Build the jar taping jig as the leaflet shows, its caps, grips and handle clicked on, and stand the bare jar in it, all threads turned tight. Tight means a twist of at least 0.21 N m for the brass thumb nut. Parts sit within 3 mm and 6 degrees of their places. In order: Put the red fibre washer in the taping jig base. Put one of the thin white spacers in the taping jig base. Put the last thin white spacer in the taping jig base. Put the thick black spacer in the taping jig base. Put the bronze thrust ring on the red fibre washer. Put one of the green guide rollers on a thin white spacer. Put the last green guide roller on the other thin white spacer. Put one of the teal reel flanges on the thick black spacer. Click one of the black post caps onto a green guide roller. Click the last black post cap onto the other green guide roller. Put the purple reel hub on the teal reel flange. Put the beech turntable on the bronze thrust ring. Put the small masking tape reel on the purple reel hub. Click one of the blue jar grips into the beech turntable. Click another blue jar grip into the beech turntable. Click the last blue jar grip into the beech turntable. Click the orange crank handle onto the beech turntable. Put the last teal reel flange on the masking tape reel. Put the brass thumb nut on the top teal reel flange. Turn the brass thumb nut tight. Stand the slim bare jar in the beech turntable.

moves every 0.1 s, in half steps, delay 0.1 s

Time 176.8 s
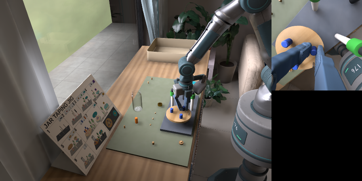C535 R554695481502600501598498520026e612555472

R502494498
R504480501
R506460501
R496440499500508500500
R480432499500518500500
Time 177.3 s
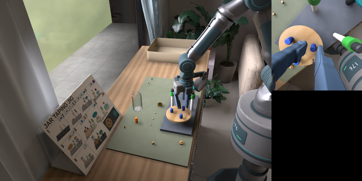C535 R554687481502600501598498517026e617552471

R462456496500526500500
R450488496500534500500
R444506495500538500500
R446510496500538500500
R448510496500538502500
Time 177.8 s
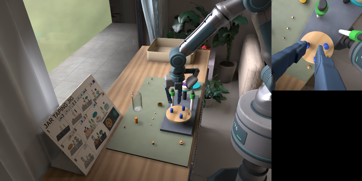C535 R541683480503600500599497487026e611555471

R448510496500538502500
R446510496500538502500
R446510496500538502500
R446510496502538502500
R446510496502538502500
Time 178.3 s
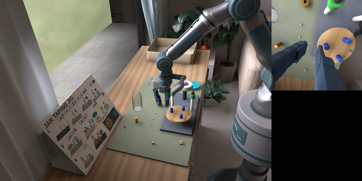C535 R526686479502600500588498452026e599562472

R446510494500538502500
R446510496500538502500
R448510496500538502500
R448510496500536502500
R446510496500536502500
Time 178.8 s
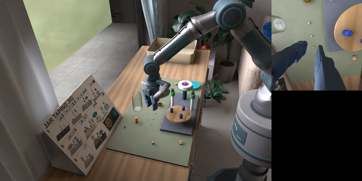C535 R511690478502600500565499424026e589571472

R446510496502538502500
R446510496502538502500
R448510496500538502500
R446512496500538502500
R450518496500536502500
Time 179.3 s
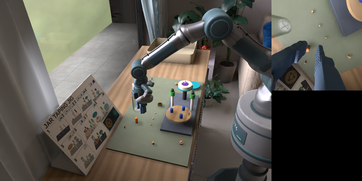C535 R496693477501600500534499406026e578581471

R462530498500526502500
R476540498502516502500
R490532498502508502500
R498516498
hold
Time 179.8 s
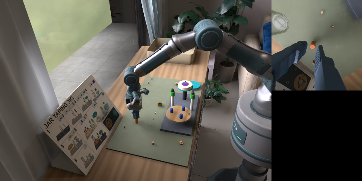C535 R489702477501600500520500402026e573589471

hold
R502498500
hold
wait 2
R502518498
R502536498
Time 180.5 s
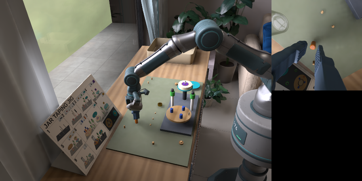C535 R489703477500600500520500402026e572590471

R502540502
R499528506
R501514504
hold
hold
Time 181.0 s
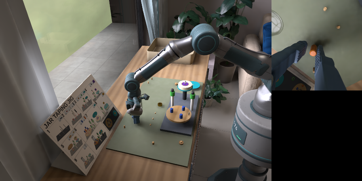C535 R489710478500600500520500402026e570594472

R502496500500502500482
hold
hold
hold
hold
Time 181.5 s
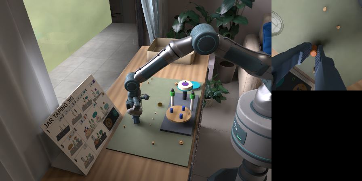C535 R489710478500600500520500402015e570594472

hold
R502494498
R502480498
R502466498
R504460501
R504458501
R512440498500504500500
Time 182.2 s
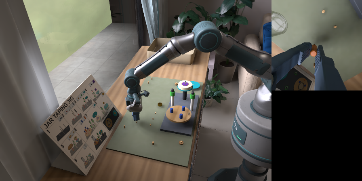C535 R489702478500600500520500402015e572590472

R525422496500512500500
R548424493500522500500
R566446490498532500500
R573470489498536498500
R572484491500538498500
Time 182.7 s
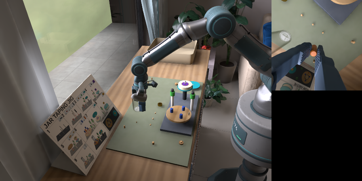C535 R502687476499600500497500400015e585574471

R572490491500538498500
R573488489500538500500
R575486489500536500500
R575488489500536498500
R572488491500538498500
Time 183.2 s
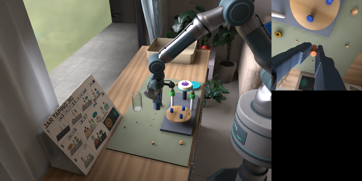C535 R521685474499600500462500407015e599563469

R572488491500538498500
R572488491498536500500
R573488489498536500500
R572488491500538498500
R574490491500538498500
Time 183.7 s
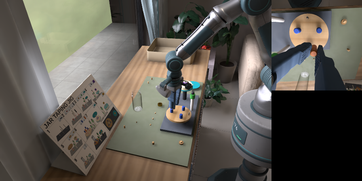C535 R541682471500600500432500426015e613554468

R572492491500536500500
R570496491500534500500
R552514492500526498500
R531532495500516498500
R512530498
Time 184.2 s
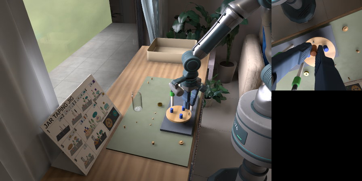C535 R555685469500600500415500447015e621551467

R506516499
hold
hold
R502498500
hold
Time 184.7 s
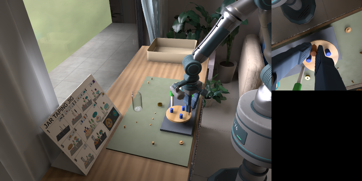C535 R556687469500600500415500447015e620551467

hold
hold
R502500502498500502500
R500502502497500504500
R500506502
R502508500
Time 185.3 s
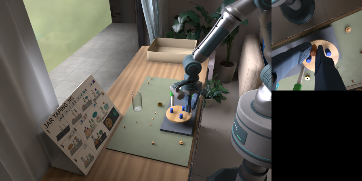C535 R556688469498600499415498447015e619551467

R502508498
R502508498
hold
hold
R502498500
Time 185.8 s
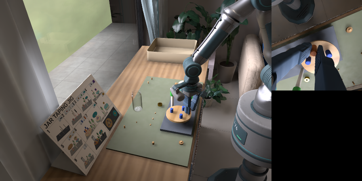C535 R556690469498600499415498447015e618552467

hold
R502500500
R502506500
R502512500
R502514500
R502514500
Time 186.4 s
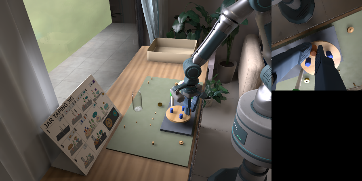C535 R556693469499600499415498447015e616553467

R502514500
R500518500
R498518500
R498514500
R498504500
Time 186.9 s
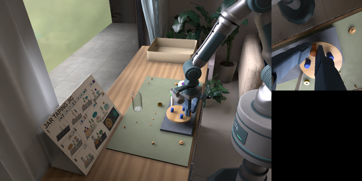C535 R556694469499600499415499448015e614554467

R500498500
R500492502
R500488502
R502488500
hold
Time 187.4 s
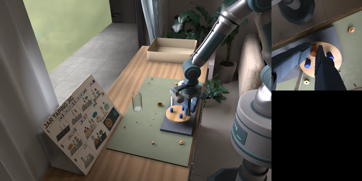C535 R556693469499600499415498447015e615553467

hold
hold
R502498500500498500500
R504500503500496500511
R504498503500496500500
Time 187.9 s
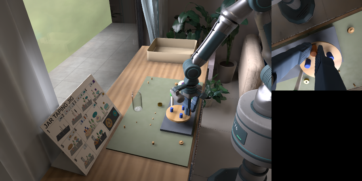C535 R556693469499600499416498446015e616553467

R502498500
hold
R502496498
R500478498
R498458498500500502540
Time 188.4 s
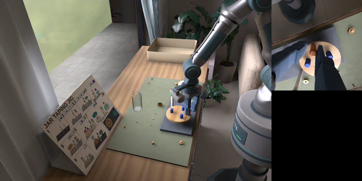C535 R556692469499600499416499445026e616553467

R499428504500500502540
R504410515500502500540
R511424548498506502526
R516452581497510504500
R518478602497512504500
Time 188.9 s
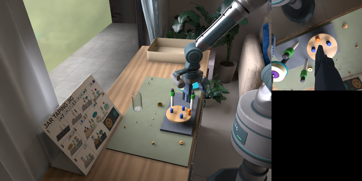C535 R557674476497600498415496448090e630548468

R522490607499514504500
R521496609499514506500
R521496609499514506500
R521498609499514504500
R521498611501514504500
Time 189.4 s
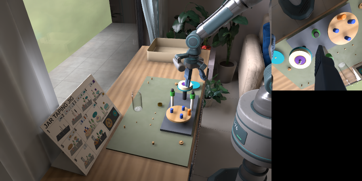C535 R562672507491599495409490460090e634547477

R523496609501514504500
R523496609501514504500
R521496609499514504500
R521498609499514506500
R522502607501514506500
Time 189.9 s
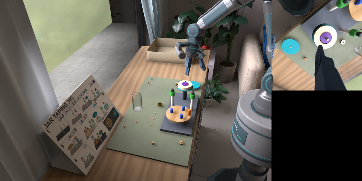C535 R568671537485599495405484472090e633549488

R523512601501512504500
R518534580500510502500
R511558556500508502500
R506574529
R505578509
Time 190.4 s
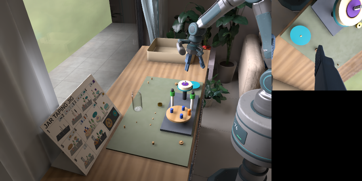C535 R571681556482598495404481480090e629554500

R504578499
R504578499
R502572500
R502562498
R503540496502502500500
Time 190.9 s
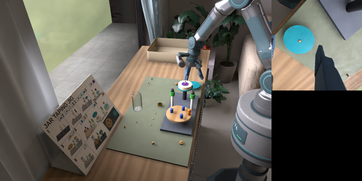C535 R571702556482598495404482480090e621562512

R503520496
R502506498
hold
hold
hold
R502506498
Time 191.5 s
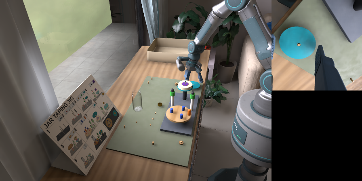C535 R571707556482598496404482481090e618565515

R502518498
R504520499500498500500
R506514499
R504506499
hold
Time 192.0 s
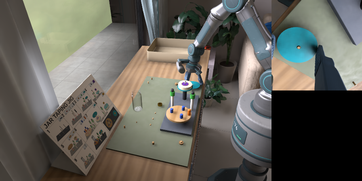C535 R572711556482598496404482480090e616568517

hold
R502496498500500500488
hold
R502498498
hold
hold
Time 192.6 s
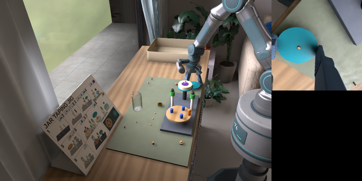C535 R572711556482598496404482480086e616568517

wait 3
R502496498
R502484498
R502470498
R503458496
R503450496
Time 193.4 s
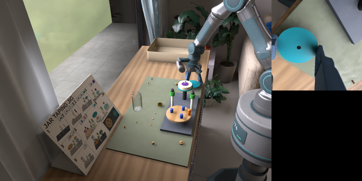C535 R572708556482598496404482480086e618566515

R501430496500502500500
R497412493500504500500
R487406478500514500500
R478416462500524500500
R469436453500530500500
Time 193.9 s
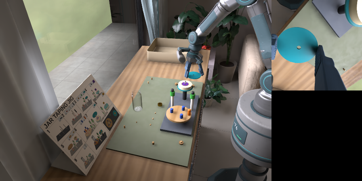C535 R570687553482598498402482487086e626555501

R467454450500534500500
R468466448498536502500
R468470446498536502500
R468470446500536502500
R468470446500536500500
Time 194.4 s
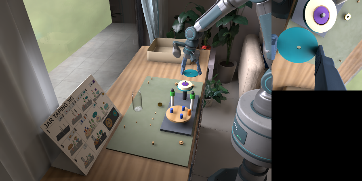C535 R562677541482598503403482516086e628551491

R468474446500536500500
R469482451500532500500
R477502464498524502500
R489522478498514502500
R497524491
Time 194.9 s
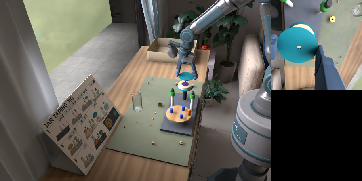C535 R553673528484598508413482545086e627550484

R501514496500502500500
hold
hold
hold
R502498498
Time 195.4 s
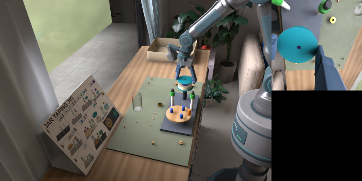C535 R552676527484598508413482547086e625551485

hold
R502500498
R502502498
R502506498
R502508498
R504512499
R504514499
